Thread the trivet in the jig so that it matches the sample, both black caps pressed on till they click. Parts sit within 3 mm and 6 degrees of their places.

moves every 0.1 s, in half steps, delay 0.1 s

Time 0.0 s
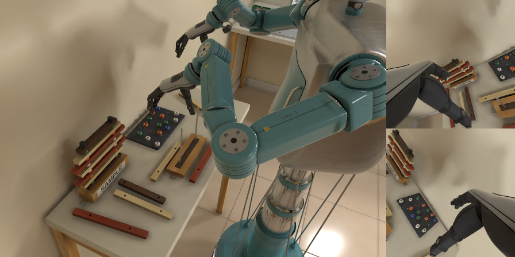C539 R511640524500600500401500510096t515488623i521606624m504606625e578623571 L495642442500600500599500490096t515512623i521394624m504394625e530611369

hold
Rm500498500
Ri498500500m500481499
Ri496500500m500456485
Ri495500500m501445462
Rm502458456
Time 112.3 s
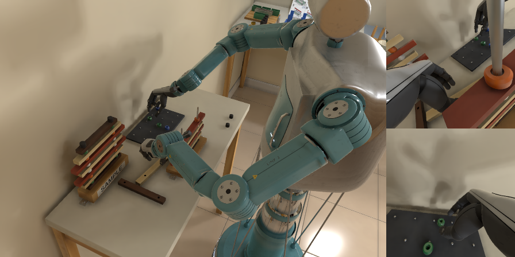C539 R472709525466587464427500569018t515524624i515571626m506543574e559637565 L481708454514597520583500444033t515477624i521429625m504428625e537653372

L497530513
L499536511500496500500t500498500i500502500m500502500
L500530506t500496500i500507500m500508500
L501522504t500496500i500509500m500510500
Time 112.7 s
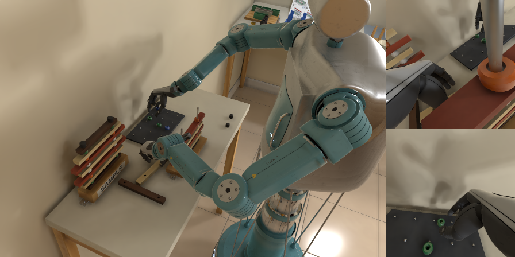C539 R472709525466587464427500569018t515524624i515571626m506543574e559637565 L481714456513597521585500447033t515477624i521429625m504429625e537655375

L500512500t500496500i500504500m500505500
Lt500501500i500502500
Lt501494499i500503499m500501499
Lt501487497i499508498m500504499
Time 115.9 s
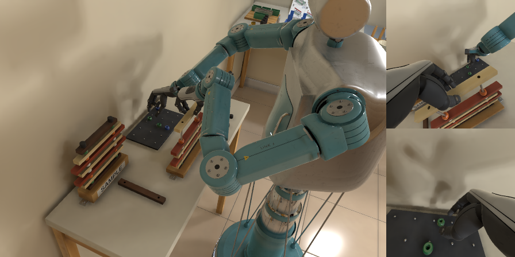C539 R472709525466587464427500569018t515524624i515571626m506543574e559637565 L510666472510597522591500459016t515470624i521439625m504438625e528644382

L500516500
L500514500
L500510500
L500506500
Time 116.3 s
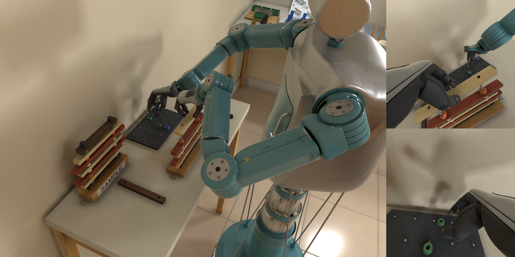C539 R472709525466587464427500569018t515524624i515571626m506543574e559637565 L509669472509597522592500460016t515470624i521439625m504438625e529645382

hold
hold
hold
R490504494499500502500 L500510498
R483510490 L500524498
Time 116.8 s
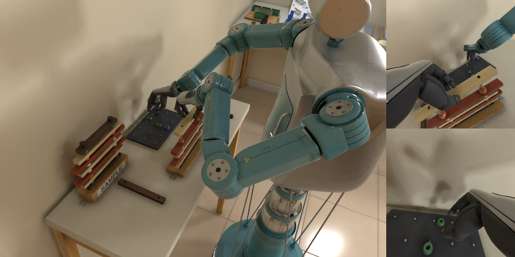C539 R472709525466587464427500569018t515524624i515571626m506543574e559637565 L509670472509597522592500460016t515470624i521439625m504438625e529646382

R481520490 L500542498
R484526494t500502500i500496500 L500550500498500500500t500486496i500509497m501506498
R491526496t500505500i500494500 L500542500t500495499i500503499m500502499
R498520499i500493500 L500528500t500501500i500499500m500499500
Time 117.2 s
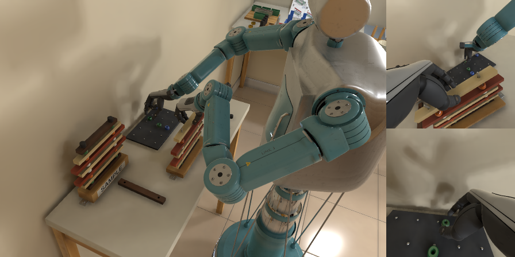C539 R468713523466586463427500569018t515524624i515570626m506543574e557640561 L509677472509597521592500460017t515470624i521439625m504438625e532649381

R500512500t499504500i500493500 Lt500501500i500499500m500499500
Rt499504500 Lt500501500i500498500m500498500
Rt500504500 L500500500t500502500i500498500m500498500
Rt500499500i500497499 L500498500t500505500i500494500m500493500
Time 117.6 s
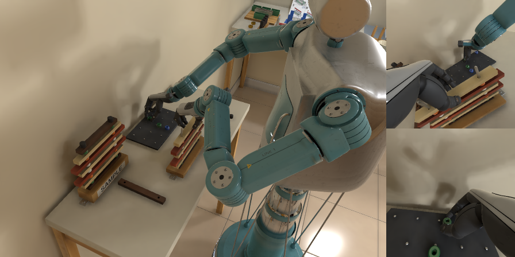C539 R467715523465586463427500569009t515529624i515563626m506543574e557642559 L509681472509597521592500460021t515472624i521437625m504436625e533651380

Rt501507498i502490497m500500499 L500486500t500506500i500494500
Rt501508498i502487497m500500497 L500470498t500504500i500495500m500495500
Rt500511497i502486496 L493452489499496502500i500497500e483472498
R500498500t501514496i503484495m500500497 L483442475495490503500
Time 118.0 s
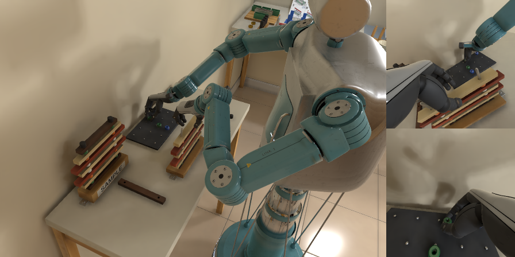C539 R468715523465586463427500569005t516531624i516560626m506543573e557642559 L509678472509597521592500460032t515478624i521431625m504430625e532650380

R500486500t501512497i502487496m500500497 L473444453490482502500
R501468498t500507498i501492497m500500497 L470454433486476503500
R507454488t500503499i500497499m500500497e500474516 L477480417486474503500
R515446471m500500497e498474515 L485508411488474503500
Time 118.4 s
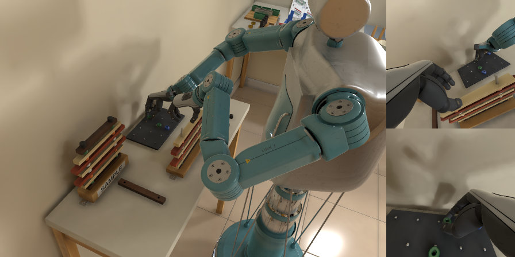C539 R468712523465586463427500569005t515531624i516559626m507543569e557640561 L504667463504599516596500471034t515478624i521429625m504429625e529643378

R528440449e497478511 L495534408490472501500
R538438430e495484503 L499548409490472501500
R544438421i500496499m500500501e488488495 L502556411492474500500
R545438418500500500500e484492487 L502558411494474500500
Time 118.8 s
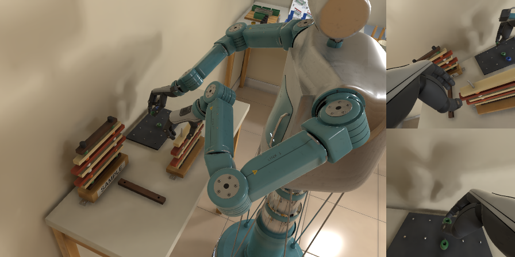C539 R473700513465586463427500569007t515530624i516560626m507544567e557636563 L502672444501600509600500490034t515478624i521429625m504429625e533644366

R545440418e479490481 L502560413494472500500
R546438420e473488476 L501560415494472500500
R544436423t501505499e469488469 L501560415494472500500
R544436423i501495499e468490463 L501560415494472500500
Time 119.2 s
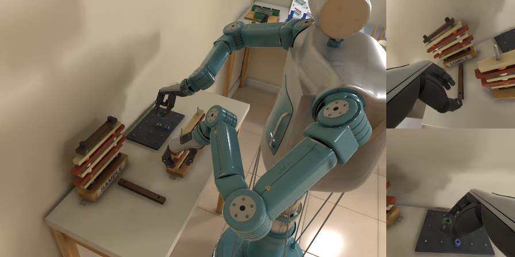C539 R483687496465586464427500569007t515530624i516560626m507544568e552634560 L502684425499600505599500510034t515478624i521429625m504429625e542646354

R544438421e463488454 L501558417494474500500
R545442418t501504499e461490444 L501556423496476499500
R545444416t500503500i500496499e460494434 L499542440496480499500
R544448414t500502500i500497499m500500501e460492424 L500526461498486499500
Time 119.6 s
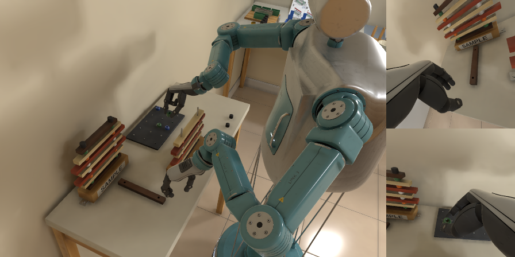C539 R492674480465586463427500569006t516530624i516560626m507544568e545631550 L502697408499600501596500529034t515478624i521429625m504429625e551647345

R544458412t500501500m500500502e462494417 L501514481
R541472417i500498499e470498417
R530492439m500500502
R516504465m500500502
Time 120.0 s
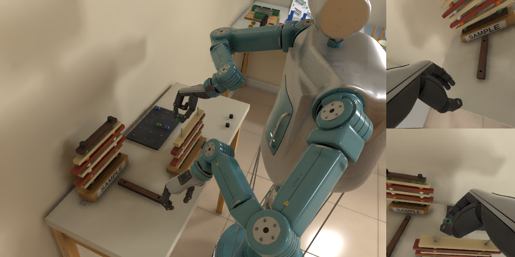C539 R501665462465586463427500569007t516529625i516560626m507543569e537630534 L503700402500600500594500535034t515478624i521429625m504429625e553647343

R507508486
Rt500503499
Rt500504499i500497499
Rt500505499i500496499m500500499
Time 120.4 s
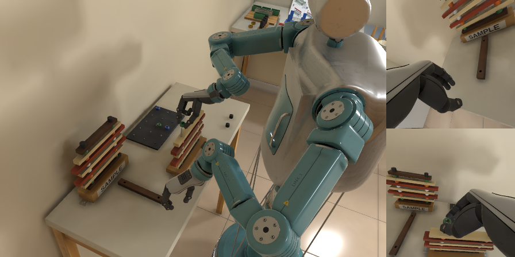C539 R503666457465586464427500569007t516529625i516560626m507543571e536632529 L503700403500600500594500535034t515478624i521429625m504429625e553647343

Rt500505499m500500498
R500504500
R498508500i501495499
R497514503t500504499m500500499
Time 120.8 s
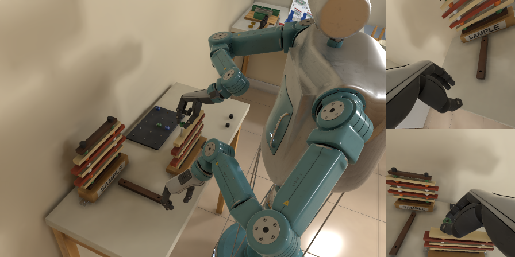C539 R503666457465586463427500569006t516530624i515560626m507544570e536632529 L503700403500600500594500535034t515478624i521429625m504429625e553647343

R499518502
R500528502t500503499i500496499
R500538500i500497499
R500542500t500501500i500498500
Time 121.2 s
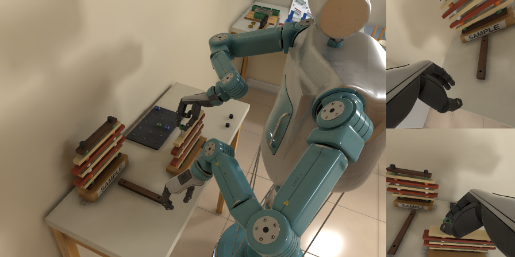C539 R503670458465586463427500569007t515530624i516560626m507544569e537634529 L503700403500600500594500535034t515478624i521429625m504429625e553647343

R500536500t500501500i501500500e504510501
R500524500t500499500i500501500
R500510500t500499500i500502500
Rt500498500i499502500
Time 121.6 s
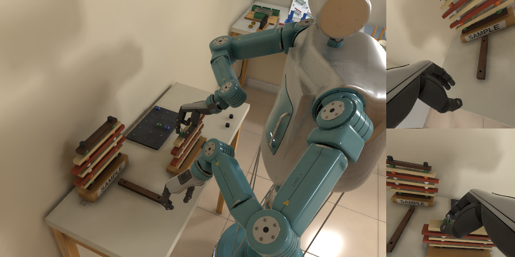C539 R503678458465586463427500569008t515529624i516561626m507544569e538637530 L502700403500600500594500535034t515478624i521429625m504429625e553647343

Rt500497500i499503500
R503494505t500492500i500510499m500500502
R512486513t500495500i500509499m500499503
R515480525502496500500t500498500i500506500m500499503
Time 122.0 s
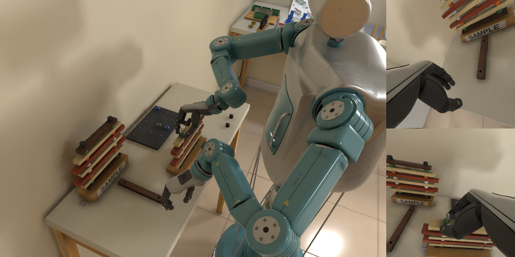C539 R503678458465586463427500569014t515525625i515565626m507544569e538637530 L503700403500600500594500535034t515478624i521429625m504429625e553647343

R509478535500494500500i500502500m499500502
R490486548500486500500m499500502
R466498562500474500500
R453512574500466500500m500501502e542466609
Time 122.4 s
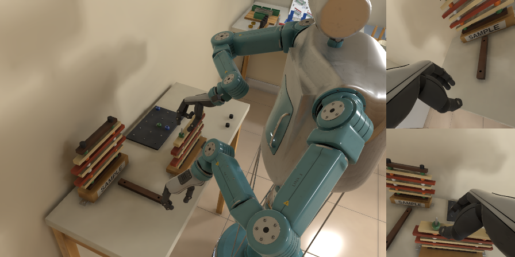C539 R504674465467586462424500565019t515523624i515571625m506543572e540634539 L503700402500600500594500535034t515478624i521429625m504429625e553647343

R452524577500462500500e552468604
R457538575500462500500e556478589
R463550574500462500500
R467556573500462500500
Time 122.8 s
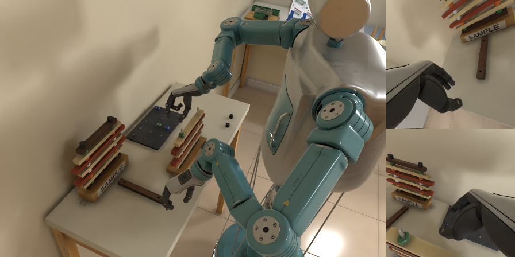C539 R495679480478587455410500543019t515523625i516571625m506544574e550628560 L503700403500600500594500535034t515478624i521429625m504429625e553647343

R470560570500460500500
R469562566500460498500
R469560564498462499500
R471550557498466500500e490468501
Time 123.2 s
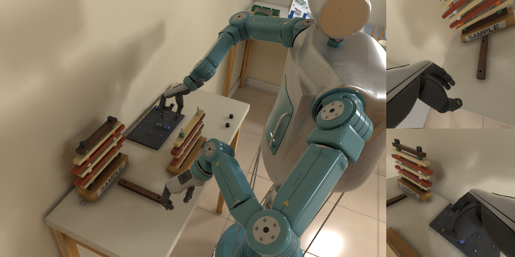C539 R489691495492587451401500516019t515523625i516571625m506544574e559627569 L503700403500600500594500535034t515478624i521429625m504429625e553647343

R478536545499472502500
R481526532500478500500
R484526527500482500500
R475522533501482504500e448450449
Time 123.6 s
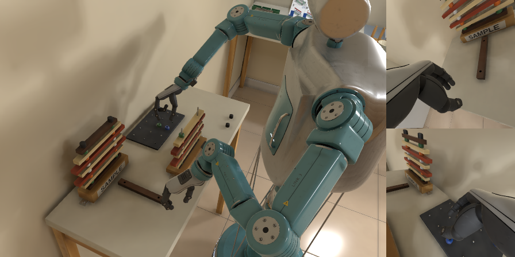C539 R485700505503586450400501495019t515523625i516571625m506544574e555619567 L503700403500600500594500535034t515478624i521429625m504429625e553647343

R477526539500480502500e454470448
R481526538500478498500e466498457
R484530535501478498500e480526470 L500500500
R487526530502482500500e488532478
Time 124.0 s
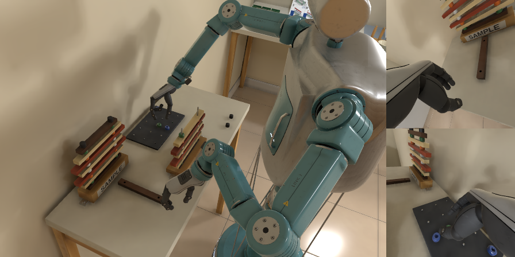C539 R480705512509586451402499481019t515523625i516571625m506544574e546613558 L503700402500600500594500535034t515478624i521429625m504429625e553647343

R489520521500488500500e494530485
R495510512500494500500
hold
hold
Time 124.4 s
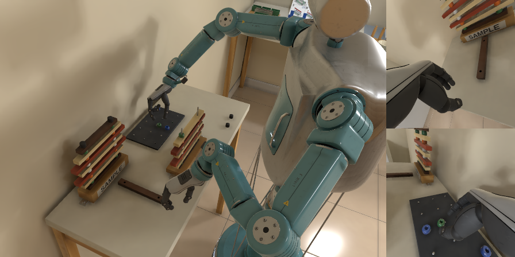C539 R479709517514587452404500471019t515523625i516571625m506544574e544618554 L503700403500600500594500535034t515478624i521429625m504429625e553647343

R500500500500500500500
hold
hold
Re506506507
R501500498e510514514
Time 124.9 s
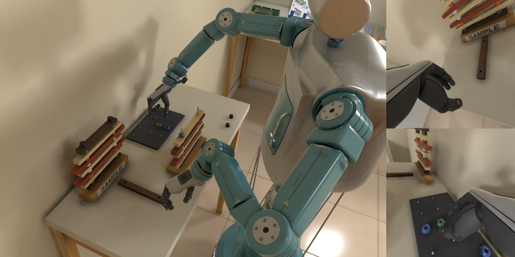C539 R478709517514587452404500471019t515523625i516571625m506544574e544618554 L502700402500600500594500535034t515478624i521429625m504429625e553647343

Re518518520
Re518522520
Re517526518
Re516524514
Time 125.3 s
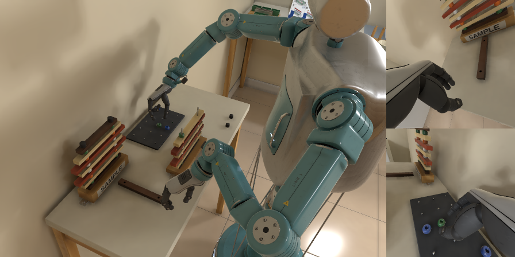C539 R479709517514587452404500471019t515523625i516571625m506544574e547622558 L502700402500600500594500535034t515478624i521429625m504429625e553647343

Re516522513
Re513524511
Re518526512
Re517528510
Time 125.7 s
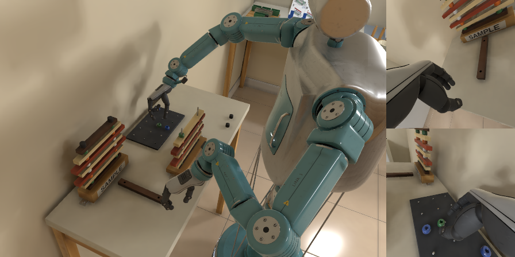C539 R479709517514587452404500471019t515523625i516571625m506544574e551626561 L502700402500600500594500535034t515478624i521429625m504429625e553647343

Re517528508
Re516530506
Re517532504
Re517532502
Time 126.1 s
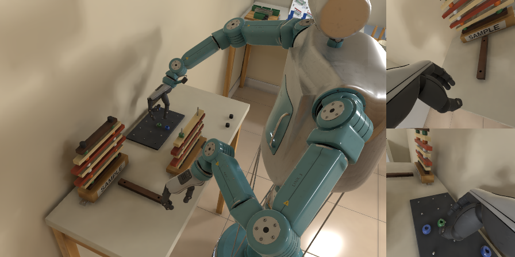C539 R479709517514587452404500471019t515523625i516571625m506544574e555634563 L502700402500600500594500535034t515478624i521429625m504429625e553647343

Re517528502
R500502500
hold
hold
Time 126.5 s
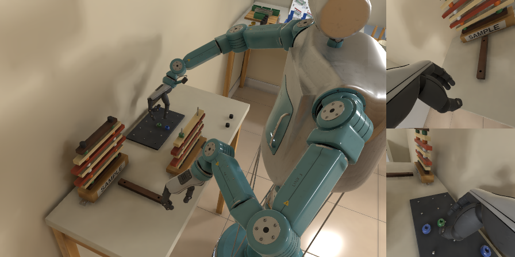C539 R479709517514587452404500471019t515523625i516571625m506544574e557638563 L503700403500600500594500535034t515478624i521429625m504429625e553647343

hold
R499504490 L491502506500494500500
R499510482 L481504513500488500500
R499520480 L467508525500478500500
